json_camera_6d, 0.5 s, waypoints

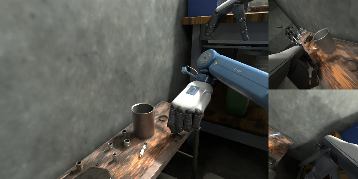R 422 -245 818, 7 93 37, -73 -20 65, 136, tips 21 -15 175, 30 148 177, 6 149 178, -18 150 173, -40 147 146. L 178 158 662, 0 95 31, 76 -20 62, 7, tips 25 -46 155, 26 -87 157, 8 -62 105, -14 -57 94, -31 -56 85. Camera 909, -7 -93 -37
{"right": {"position": [0.422, -0.245, 0.818], "rotation": [-0.680, 0.312, -0.664, -0.730, -0.203, 0.652], "gripper": 0.136, "thumb": [0.021, -0.015, 0.175], "index": [0.030, 0.148, 0.177], "middle": [0.006, 0.149, 0.178], "ring": [-0.018, 0.150, 0.173], "little": [-0.040, 0.147, 0.146]}, "left": {"position": [0.178, 0.158, 0.662], "rotation": [-0.655, -0.236, 0.718, 0.756, -0.202, 0.623], "gripper": 0.007, "thumb": [0.025, -0.046, 0.155], "index": [0.026, -0.087, 0.157], "middle": [0.008, -0.062, 0.105], "ring": [-0.014, -0.057, 0.094], "little": [-0.031, -0.056, 0.085]}}

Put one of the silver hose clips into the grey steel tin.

{"right": {"position": [0.422, -0.245, 0.818], "rotation": [-0.679, 0.313, -0.663, -0.730, -0.204, 0.652], "gripper": 0.136, "thumb": [0.021, -0.015, 0.175], "index": [0.030, 0.148, 0.177], "middle": [0.006, 0.149, 0.178], "ring": [-0.018, 0.150, 0.173], "little": [-0.040, 0.147, 0.146]}, "left": {"position": [0.174, 0.188, 0.676], "rotation": [-0.655, -0.238, 0.717, 0.755, -0.213, 0.620], "gripper": 0.006, "thumb": [0.025, -0.046, 0.154], "index": [0.025, -0.087, 0.157], "middle": [0.008, -0.062, 0.105], "ring": [-0.014, -0.057, 0.093], "little": [-0.030, -0.056, 0.085]}}
